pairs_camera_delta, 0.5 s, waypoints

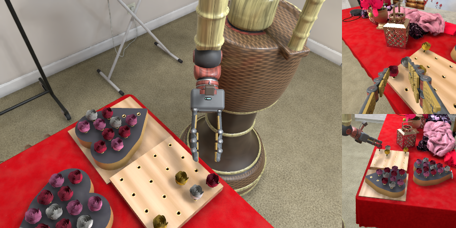R 98 110 726, -2 99 -10, -100 -2 1, 47. Camera 747, 0 -65 -76

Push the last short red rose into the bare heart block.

position x=+19 y=+30 z=-3 rotation rx=+0.4 ry=-0.4 rz=-0.8
